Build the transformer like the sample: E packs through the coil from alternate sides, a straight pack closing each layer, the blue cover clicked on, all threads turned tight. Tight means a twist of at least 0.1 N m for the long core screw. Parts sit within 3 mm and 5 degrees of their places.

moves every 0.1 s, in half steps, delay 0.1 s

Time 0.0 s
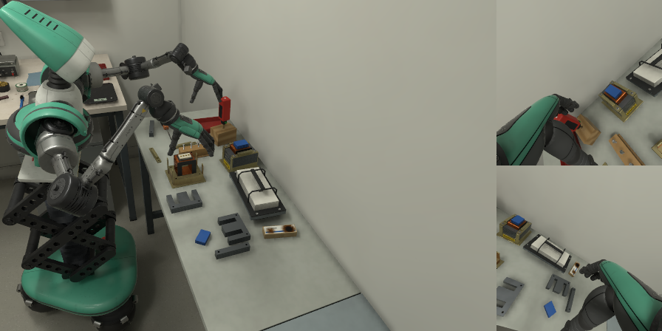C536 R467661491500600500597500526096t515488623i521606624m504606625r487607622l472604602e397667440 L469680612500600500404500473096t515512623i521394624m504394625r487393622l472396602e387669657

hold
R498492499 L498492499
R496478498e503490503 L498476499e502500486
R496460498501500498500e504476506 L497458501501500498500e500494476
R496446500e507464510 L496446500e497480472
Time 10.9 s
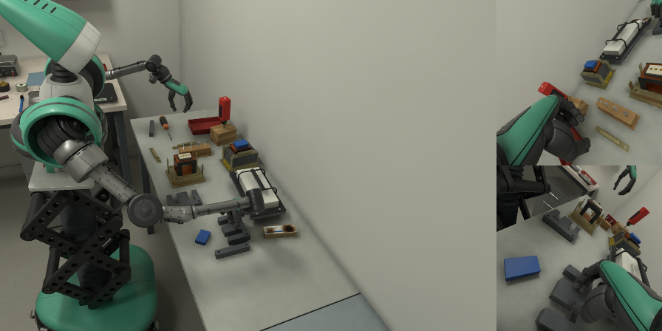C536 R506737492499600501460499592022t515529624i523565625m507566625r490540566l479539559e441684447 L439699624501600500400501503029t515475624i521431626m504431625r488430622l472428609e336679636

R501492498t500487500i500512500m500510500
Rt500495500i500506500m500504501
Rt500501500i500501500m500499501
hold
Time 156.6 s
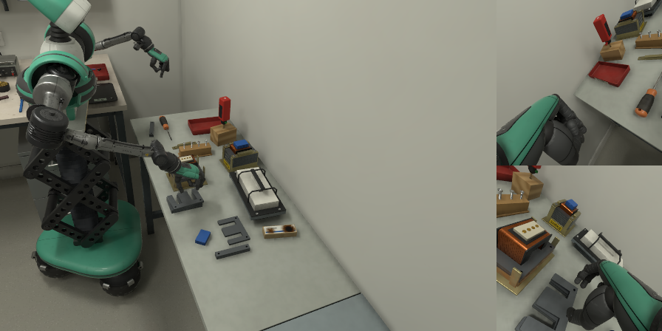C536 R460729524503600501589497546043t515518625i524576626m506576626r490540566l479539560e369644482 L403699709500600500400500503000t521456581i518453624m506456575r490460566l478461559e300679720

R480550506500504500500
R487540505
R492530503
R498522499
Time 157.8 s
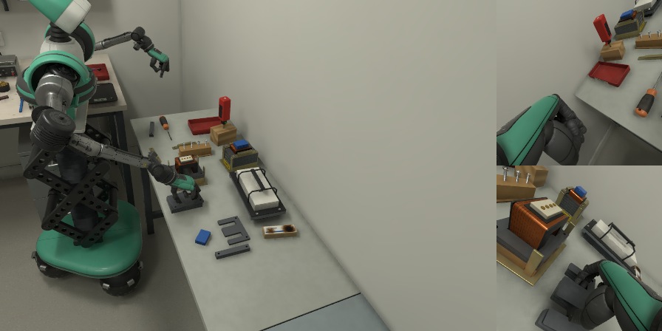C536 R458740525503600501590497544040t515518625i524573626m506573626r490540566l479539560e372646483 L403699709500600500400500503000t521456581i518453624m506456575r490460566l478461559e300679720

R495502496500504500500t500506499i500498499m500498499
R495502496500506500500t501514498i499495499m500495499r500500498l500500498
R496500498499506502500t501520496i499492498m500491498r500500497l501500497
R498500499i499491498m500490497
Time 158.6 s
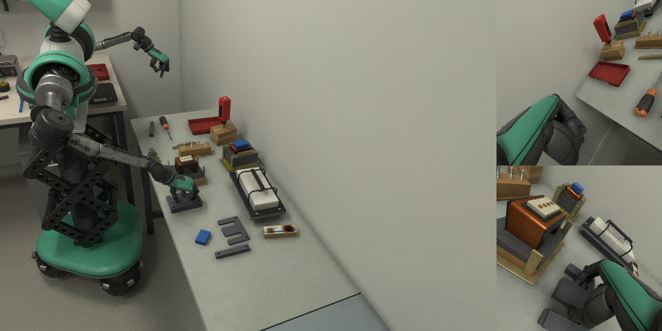C536 R457740524503600501592497540035t515522624i524571625m507572625r491540561l479540555e371646483 L403699709500600500400500503000t521456581i518453624m506456575r490460566l478461559e300679720

hold
Rr500501497l500501498
hold
R500490500
R499476502r499501499l500501499
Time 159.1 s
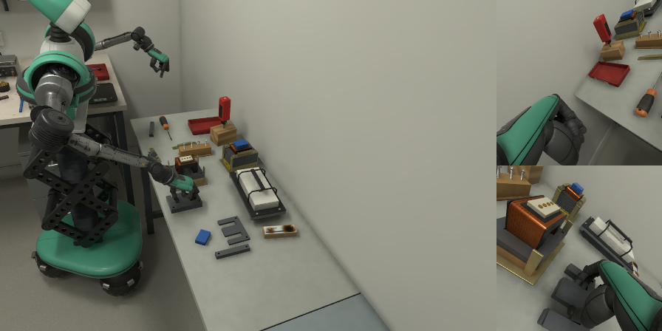C536 R457740524503600501592497540035t515522624i524571625m506572625r490541557l479541552e371646483 L403699709500600500400500503000t521456581i518453624m506456575r490460566l478461559e300679720

R500446504500494500500
R498422510500486500500
R497400521500470500500r500501499l500500499
R494394532500452500500
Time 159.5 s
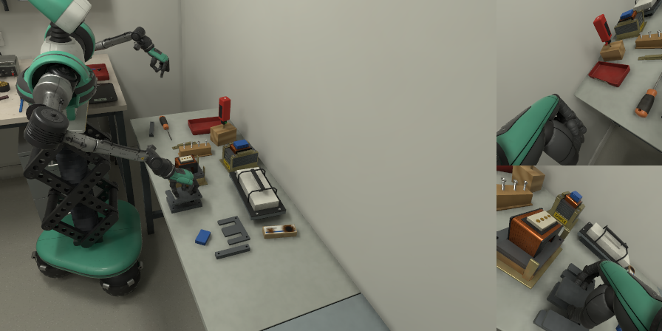C536 R456729525502600501588498547035t515522624i524571625m506572625r490542557l478542552e366642481 L403699708500600500400500503000t521456581i518453624m506456575r490460566l478461559e301679720

R493404539501444498500
R492426541503442499500
R492456541502442501500
R492480541500442500500
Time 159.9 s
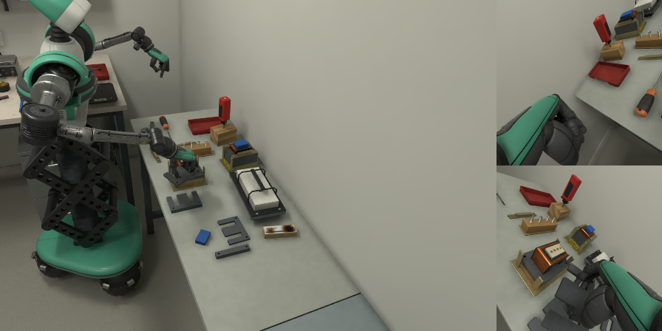C536 R455711533503600502563497578035t515522624i524571625m506572625r490542556l478541551e367642482 L403699709500600500400500503000t521456581i518453624m506456575r490460566l478461559e300679720

R491492538500442500500
R491496538500444500500
R491498538500444500500
R491498538500444500500
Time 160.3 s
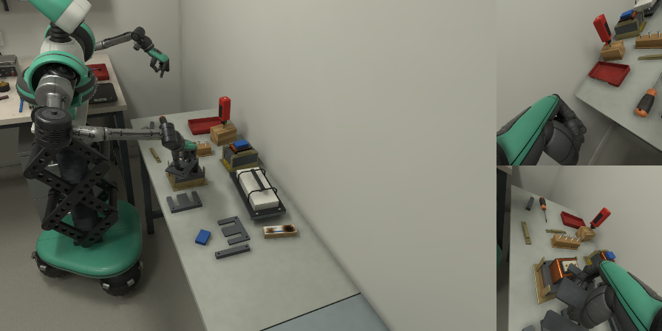C536 R453710542501600502526497597035t515522624i524571625m506572625r490542556l478541551e376645485 L403699708500600500400500503000t521456581i518453624m506456575r490460566l478461559e300679720

R491496538500444500500
R491496538500444500500
R491496540500444500500e552512530
R491498540500444500500e551506532
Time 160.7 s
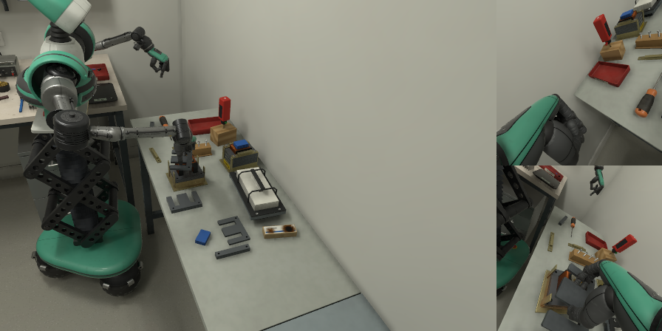C536 R451710550500600503484497599035t515522624i524571625m506572625r490542556l478541551e387649490 L403699708500600500400500503000t521456581i518453624m506456575r490460566l478461559e300679720

R491496538500444500500e553510538
R491498538500444500500e551516541
R491496538500444500500e549510542
R490498537500444500500
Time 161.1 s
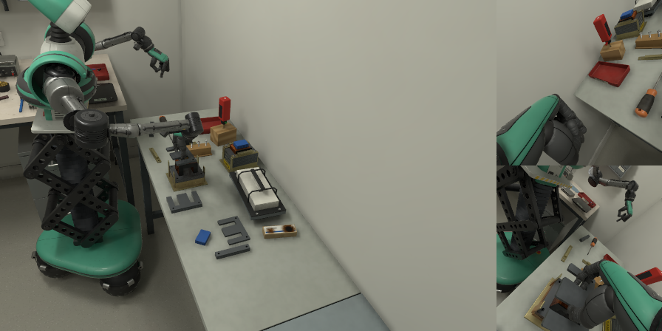C536 R449710558499600503445497583035t515522624i524571625m506572625r490542556l478541551e398651498 L403699709500600500400500503000t521456581i518453624m506456575r490460566l478461559e300679720

R491496538500444500500
R491496540500446500500
R491496540500446500500
R491496538500444500500t500520495i499491498r500501500
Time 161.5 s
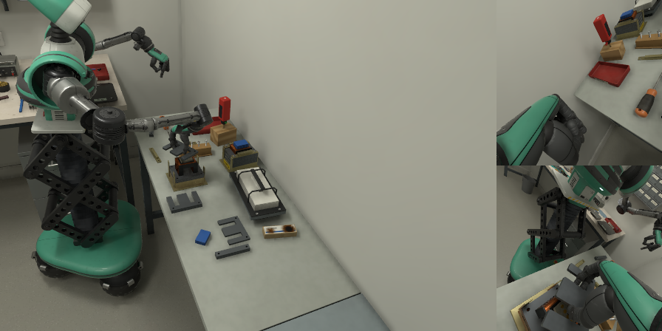C536 R447710566498600502416497554035t515522624i524571625m506572625r490542556l478541551e407653509 L403699709500600500400500503000t521456581i518453624m506456575r490460566l478461559e301679720

R491496538500444500500e537498554
R489498539498444499500
R491496540498444499500
R491500538500444500500
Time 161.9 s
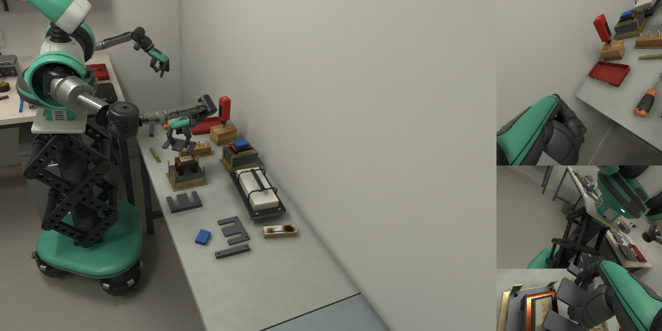C536 R446710575497600501401497515035t515522624i523571625m506572625r490543556l478541551e414653520 L403699709500600500400500503000t521456581i518453624m506456575r490460566l478461559e301679720

R491506538500444500500e523496555
R490518537500446500500e521488554
R491548533500452500500e516498551
R492576527500460500500e511522549
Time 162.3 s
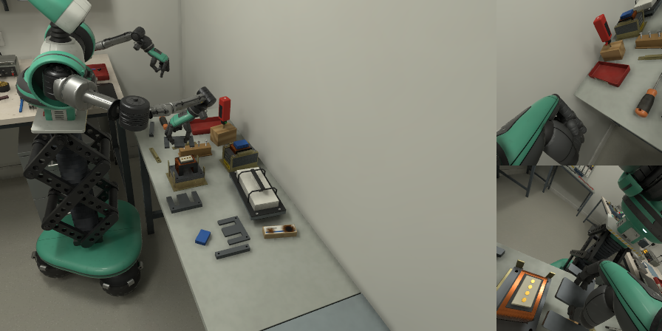C536 R444716583497600500404497471035t515522624i523571625m506572625r490543556l478541551e418653532 L403699709500600500400500503000t521456581i518453624m506456575r490460566l478461559e300679720

R494578517500474500500e505530537
R497560507501488498500e503524523
R499530502501496498500
hold
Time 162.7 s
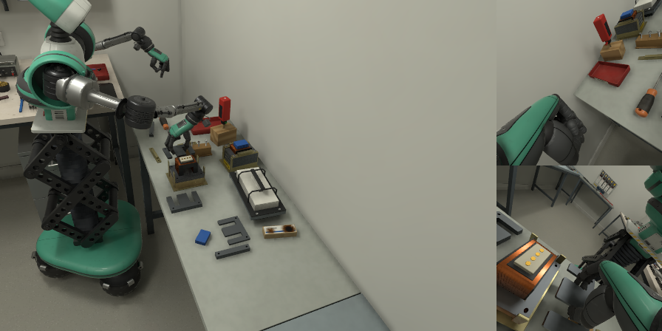C536 R443729586497600499409497459035t514522624i523571625m506572625r490543556l478541551e419658538 L403699709500600500400500503000t521456581i518453624m506456575r490460566l478461559e300679720

hold
hold
hold
R500498500
R501502498496506498500
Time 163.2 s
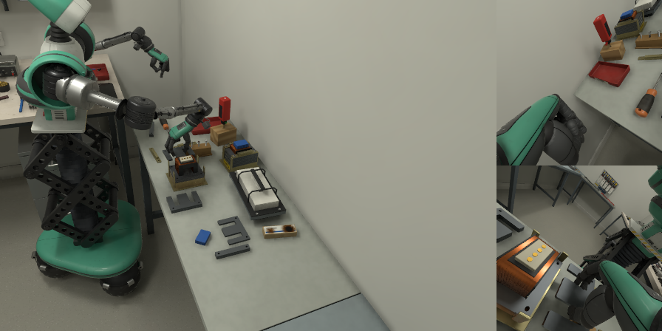C536 R443729586497600499409497459035t514522624i523571625m506572625r490543556l478541551e419658538 L403699709500600500400500503000t521456581i518453624m506456575r490460566l478461559e300679720

R501508494490518493500
R503510488486522492500
R508506482490516493500
R511502485
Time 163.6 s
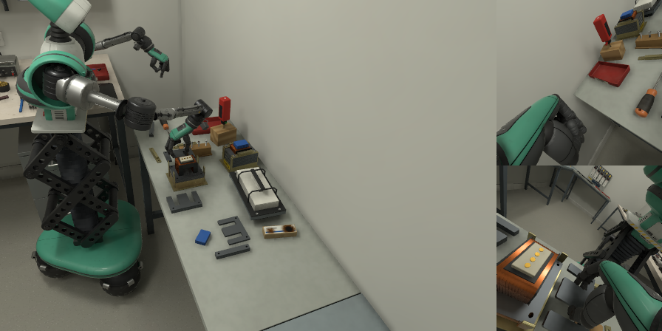C536 R445731583501600492405499470035t514522624i523571625m506572625r490543556l478541551e419659537 L403699709500600500400500503000t521456581i518453624m506456575r490460566l478461559e300679720

R510500492498500499500
R507498494498494499500
R503496493500488500500
R501494487500488500500
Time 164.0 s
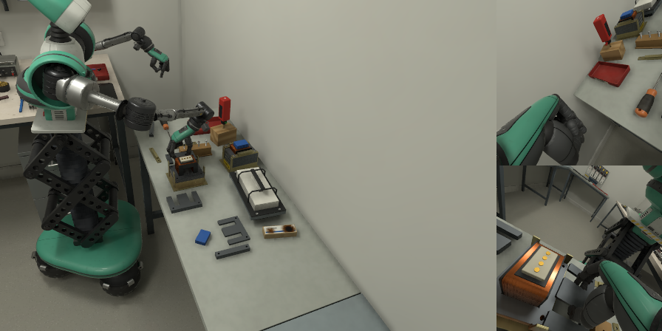C536 R446732582502600491405499468035t514522624i523571625m506572625r490543556l478541551e419659538 L403699709500600500400500503000t521456581i518453624m506456575r490460566l478461559e300679720

R503494484500492500500
R505494485
R504496486
R505494489
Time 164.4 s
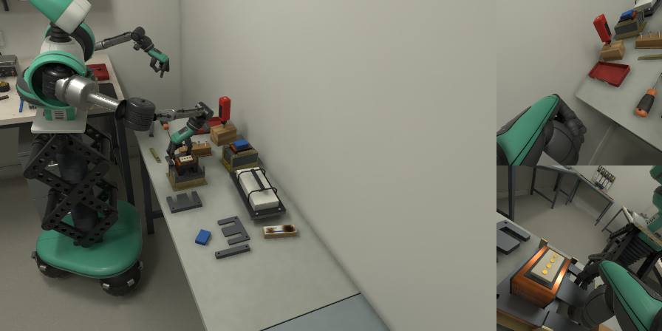C536 R447732578502600491407499464035t514522624i523571625m506572625r490543556l478541551e418658536 L403699709500600500400500503000t521456581i518453624m506456575r490460566l478461559e300679720

R506494487
R508494484t502520495m500488496
R508494482
R509494480
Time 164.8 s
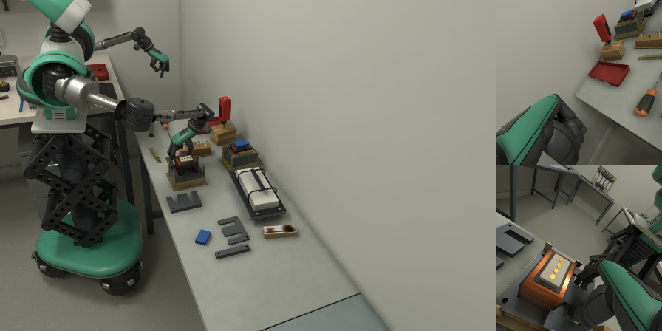C536 R448731575502600491407499464035t515522624i523571625m506572625r490543556l478541551e418658534 L403699709500600500400500503000t521456581i518453624m506456575r490460566l478461559e300679720

R507494479
R505494485
R503494493
hold
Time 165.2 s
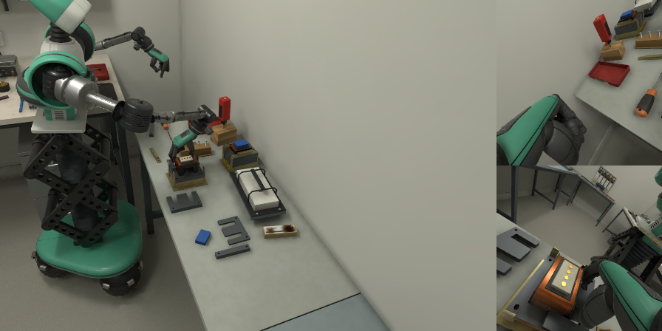C536 R450731572502600491407499464035t515522624i523571625m506572625r490543556l478541551e418658532 L403699709500600500400500503000t521456581i518453624m506456575r490460566l478461559e300679720

hold
hold
R498502499t501510498i500495499m500494498
R498504499t501500500i500499500m500499500
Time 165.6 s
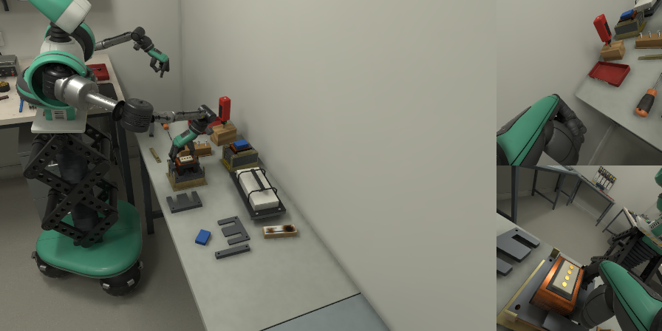C536 R450731572502600491407499464035t515522624i523571625m506572625r490543556l478541551e418658532 L403699709500600500400500503000t521456581i518453624m506456575r490460566l478461559e300679720

Rt500499500i500501500m500501500
Rt500499500i500502500m500502500
Rt500499500i500503500m500502500
R500498500t500499500m500502500
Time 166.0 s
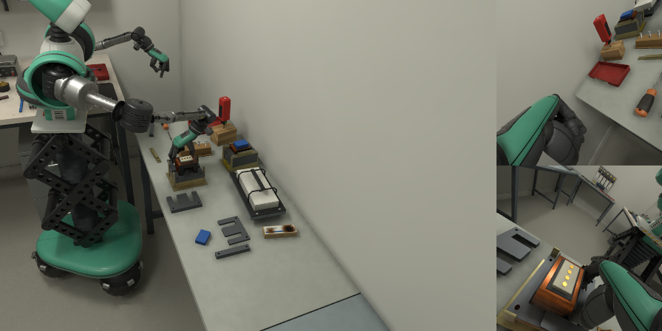C536 R450731572502600491407499464039t515519625i523573625m506574626r490543556l478541551e418658532 L403699709500600500400500503000t521456581i518453624m506456575r490460566l478461559e300679720

R498484508i500502500m500501500
R493474519503500499500e504484502
R483480536508506502500t500499500r500499502l500499501
R475494550512512503500r500500504l501497503
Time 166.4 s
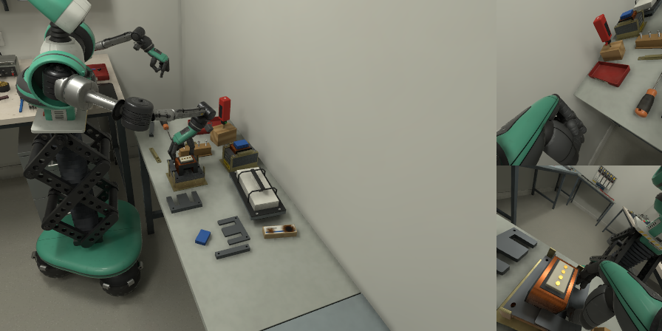C536 R448727576502600493406500465042t515519625i523575625m506575626r490543556l478541551e418656533 L403699709500600500400500503000t521456581i518453624m506456575r490460566l478461559e300679720

R474508556514514504500i501500500r500499505l501498505
R478516547512512503500t500501500r500499503
R491522520508508502500r500497504
R502522492r500498504l500500502
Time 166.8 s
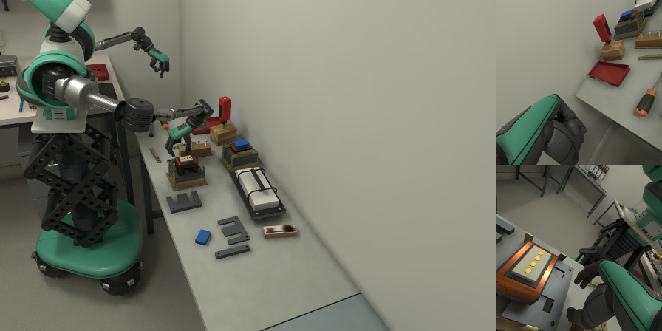C536 R444731585500600501404500473041t515519625i524575625m506575626r490540563l479539556e418659534 L403699709500600500400500503000t521456581i518453624m506456575r490460566l478461559e300679720

R513514473
R516506465r500500502l500500502
R517502464r500500502
R516500465t501499500l501500502e498490486
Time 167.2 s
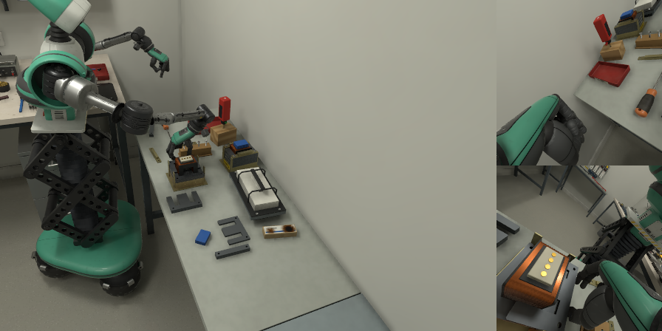C536 R447732579500600502404500473041t514519625i524575625m506575626r490540565l478539558e417660532 L403699709500600500400500503000t521456581i518453624m506456575r490460566l478461559e300679720

R511500476i500499500
hold
hold
hold
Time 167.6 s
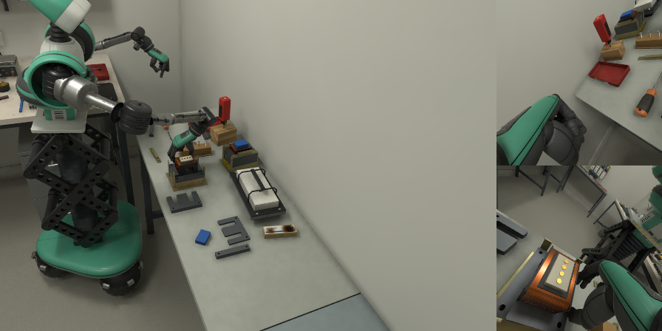C536 R448733576500600501404500473041t515519624i524575625m506575626r490540566l479539559e417659531 L403699709500600500400500503000t521456581i518453624m506456575r490460566l478461559e300679720

R492482516t501503500i500497500m500497500
R482466536t501505500i500495500m500494500
R464462558501502498500t500505500i500495500
R446470574t500505500i500496500m500496500
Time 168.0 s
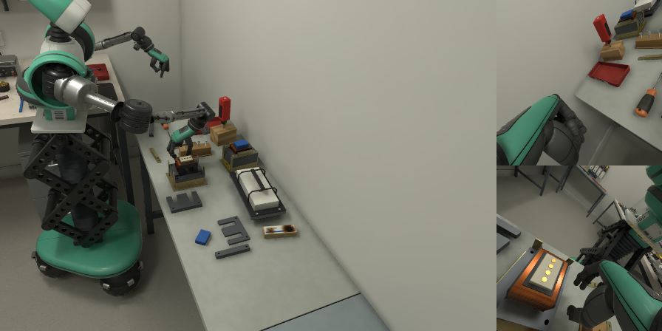C536 R444727583500600502403501474032t515523625i524570625m506570626r490540566l479539559e417657532 L403699708500600500400500503000t521456581i518453624m506456575r490460566l478461559e300679720

R434480586499504497500t501513497i499493499m500494498r500500498l500500499e508498526
R427492592500506496500t500501500i500499500m500499500r500501500l500500501e509502533
R425498596502506496500t499498500l500500501e508508541
R425500596502506496500r500500501e506510549
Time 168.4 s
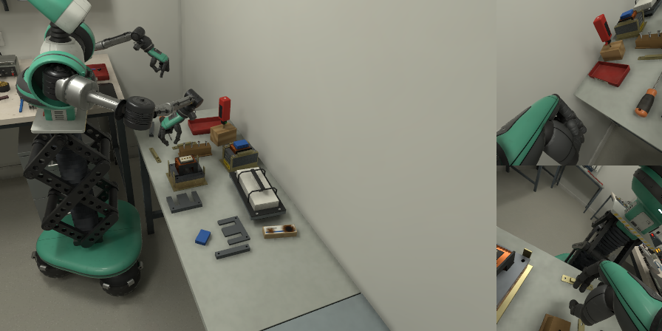C536 R430725603504600501403504477025t515527624i523567625m506567625r490541566l479539560e419658538 L403699709500600500400500503000t521456581i518453624m506456575r490460566l478461559e301679720

R424500595502506496500e505510555
R424500595501506498500e504512559
R424500595501506498500e500512566
R425500596502506496500e496510571
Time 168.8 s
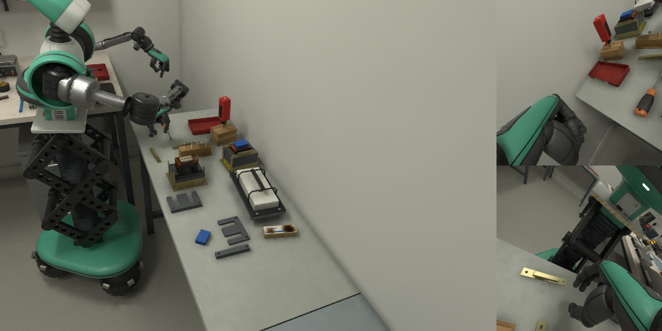C536 R414725623506600501402506482027t515526624i524568625m506568626r490540567l479539560e420660552 L403699709500600500400500503000t521456581i518453624m506456575r490460566l478461559e300679720

R426498594502506496500e493510574
R426500594502506496500e488510578
R425500596502506496500e482508582
R427498592502506496500e478504582
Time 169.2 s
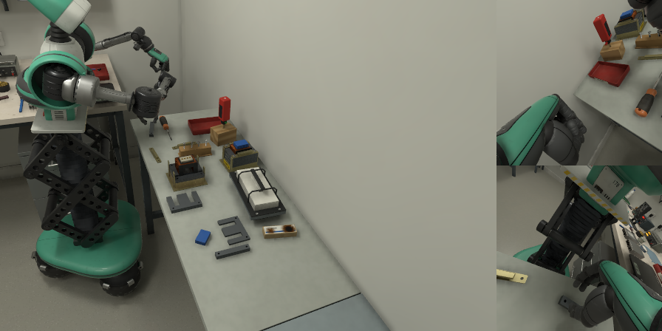C536 R398725644509600501401509486027t515526624i524568625m506568626r490540567l479539560e418662570 L403699709500600500400500503000t521456581i518453624m506456575r490460566l478461559e300679720

R442498574503504497500
R458500553503504497500
R479500528
hold
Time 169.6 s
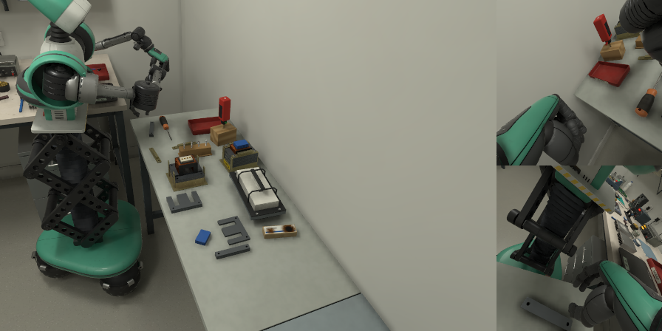C536 R388725656511599501401511489027t515526624i524568625m506568626r490540567l479539560e414663581 L403699709500600500400500503000t521456581i518453624m506456575r490460566l478461559e301679720

hold
hold
hold
hold
R510508498
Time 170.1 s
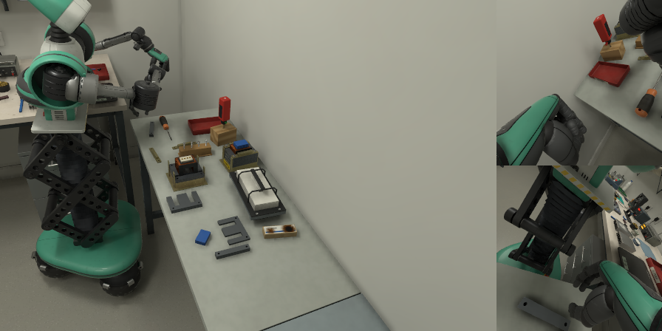C536 R389725656511599502401511489027t515526624i524568625m506568626r490540567l479539560e414663580 L403699709500600500400500503000t521456581i518453624m506456575r490460566l478461559e300679720

R520518494
R532532488
R540540485
R542542486
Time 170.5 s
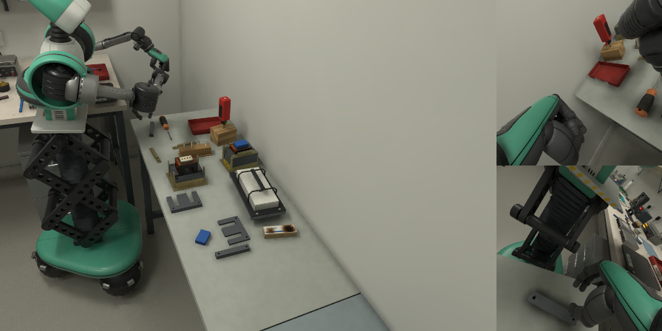C536 R395731654511599502401511489027t515526624i524568625m506568626r490540567l479539560e414666579 L403699709500600500400500503000t521456581i518453624m506456575r490460566l478461559e300679720

R534540489
R520534494
R508528497e496504505
R500524500
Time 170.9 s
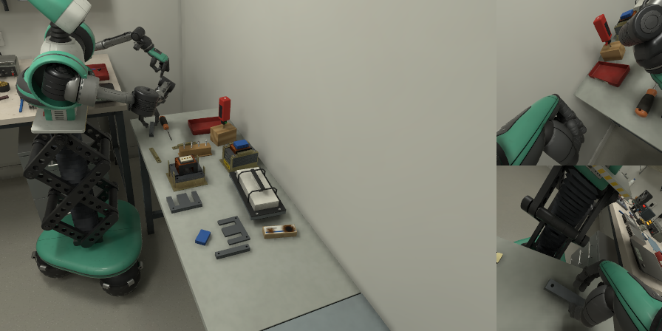C536 R400739652511599502401511489027t515526624i524568625m506568626r490540567l479539560e413668579 L403699709500600500400500503000t521456581i518453624m506456575r490460566l478461559e300679720

R500518500
R498512499
R500504500
hold
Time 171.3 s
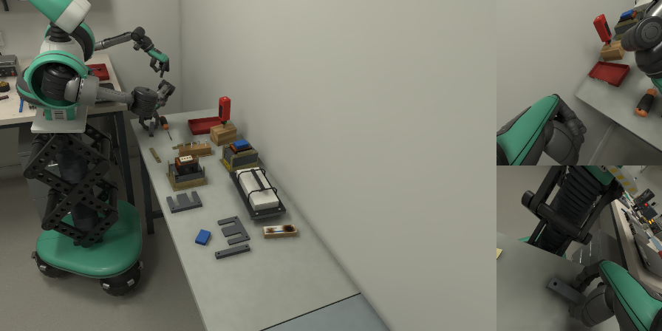C536 R400742652511599502401511489027t515526624i524568625m506568626r490540567l479539560e412669579 L403699709500600500400500503000t521456581i518453624m506456575r490460566l478461559e300679720

hold
Rt500502500i500497500m500497500
Rt500504500i500495500m500494500
Ri500495500
Rt500504501i500495500m500494500
Ri500495500m500494500
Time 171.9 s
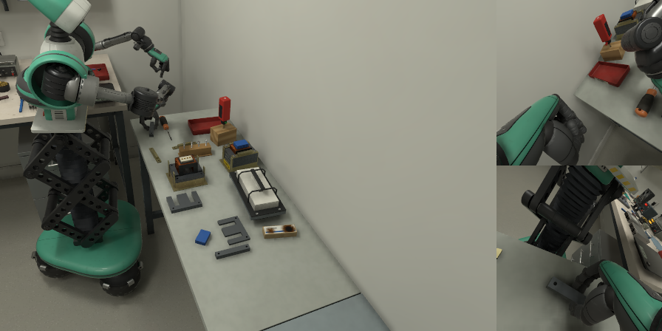C536 R400742652511599502401511489019t515529624i524563626m506563626r490540567l479539560e412669579 L403699709500600500400500503000t521456581i518453624m506456575r490460566l478461559e300679720

Rt500499500i500494500m500499499
Rt501508498i499497499m500496498r500500499l500500499
Rt502522493i498493497m499491496r500500497l500500498
Rt504532487i498488495m499486494l501500497
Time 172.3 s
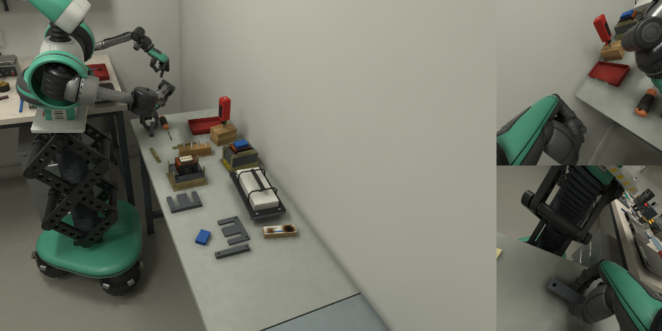C536 R400742652511599502401511489016t515529625i523560626m507561625r490540566l479539559e412669579 L403699709500600500400500503000t521456581i518453624m506456575r490460566l478461559e300679720

Rt504533486i498485494m499485493r500500497
Ri498483493m499484492r500500497l501501497
Rr500500497
Rr500500497l500500498
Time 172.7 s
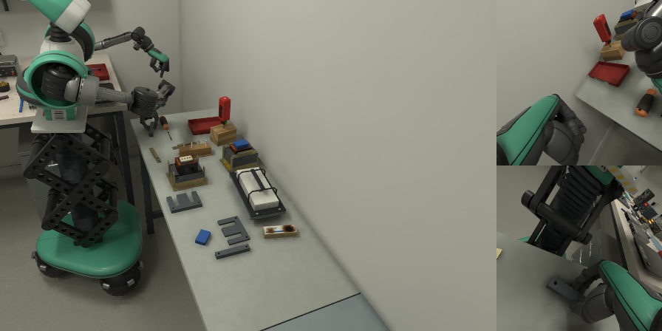C536 R400742652511599502401511489014t515532624i525560625m506560625r490540562l479540556e412669579 L403699709500600500400500503000t521456581i518453624m506456575r490460566l478461559e300679720

Rr500500497l500500498
hold
Rr500501497l500501498
R500498500
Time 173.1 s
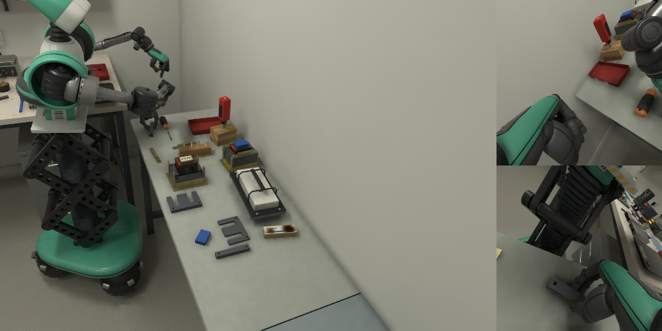C536 R400742652511599502401511489014t515531624i525560625m506560625r491540558l479540553e412669579 L403699709500600500400500503000t521456581i518453624m506456575r490460566l478461559e300679720

R500488500
R501476498r499501499l500501499
R506456492500508500500t505529487i497488496m500486494
R510436483499520497500
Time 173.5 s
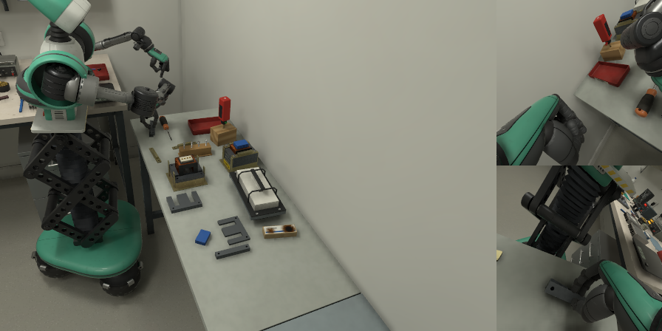C536 R400738652511599502401511490006t514535623i524554624m506557624r490541557l478541552e414667577 L403699709500600500400500503000t521456581i518453624m506456575r490460566l478461559e300679720

R518440466499538497500i497490496r500501499l500501499
R525458454500550496500e529474418
R529474452498556495500e523478416
R529480452497558497500e515482419
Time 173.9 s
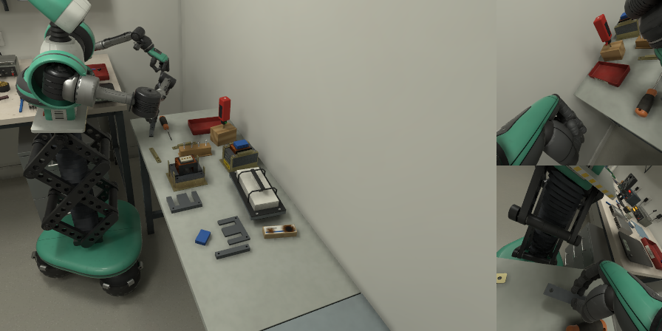C536 R404727645514599498403514519005t514535624i523554624m508557624r490542556l478542551e419662561 L403699709500600500400500503000t521456581i518453624m506456575r490460566l478461559e300679720

R529482452497558497500t506530486i498491496r500501500e509484418
R530482450497558497500e504480420
R530484450497558497500
R529484452495558496500
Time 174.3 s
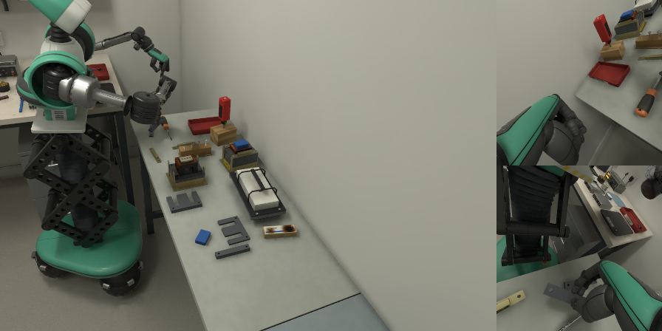C536 R411724634514598489420518558005t514535624i523554624m508557624r490543556l478542551e420658544 L403699709500600500400500503000t521456581i518453624m506456575r490460566l478461559e300679720

R529482452495556497500
R531482452495556497500
R531482452495558497500
R531484451495558497500t507530485m497486493e485476442
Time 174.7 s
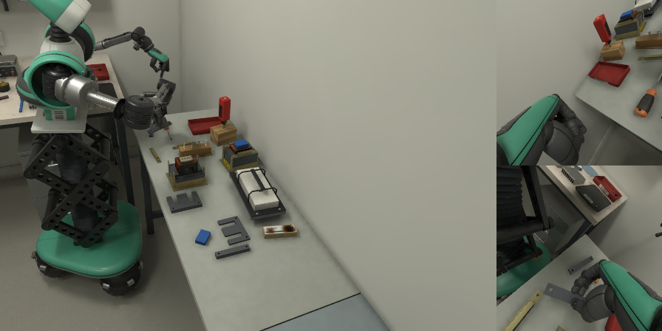C536 R417720623510598481452522585005t514535624i523554624m508557624r490543556l478542551e417654530 L403699709500600500400500503000t521456581i518453624m506456575r490460566l478461559e300679720

R531484451494558499500e483476446
R531482451494558499500e480482451
R531482452494556499500m501488495e479484451
R531482451494556499500e478486457
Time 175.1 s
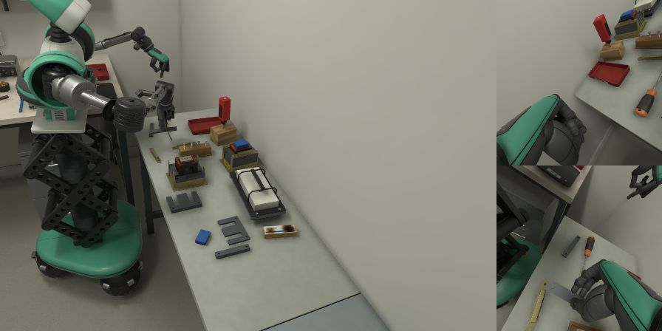C536 R423717612501597475492525596006t515535624i523555624m504556624r490543556l478542551e413650518 L403699709500600500400500503000t521456581i518453624m506456575r490460566l478461559e300679720

R531482451494558499500e478486461
R531482451494558499500e478482461
R531484451493558501500m499487493
R532482449493558501500
